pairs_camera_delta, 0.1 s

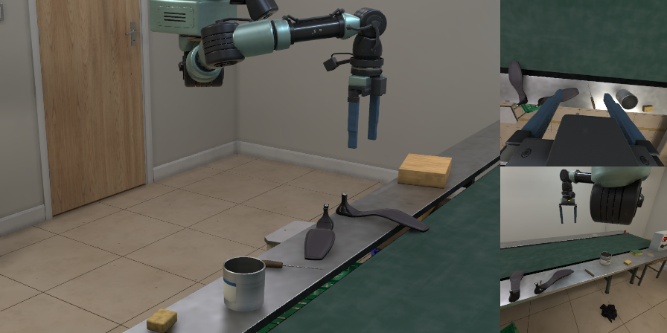R 240 -61 1513, -1 96 29, -58 23 -78, 80. Camera 696, 1 -96 -29

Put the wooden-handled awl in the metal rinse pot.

grip=-40
